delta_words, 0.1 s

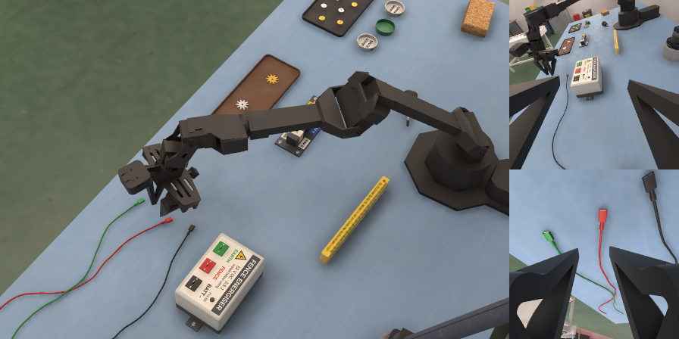R -123 1189 723, -31 94 -17, 57 4 -82, 30. L -66 1020 315, 42 32 85, 79 33 -51, 66. Camera 1242, 5 82 57, 100 -6 0

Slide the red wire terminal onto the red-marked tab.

R right 4 down 12 away 1 cw 1 tipright 1 close 9 L right 0 tipaway 0
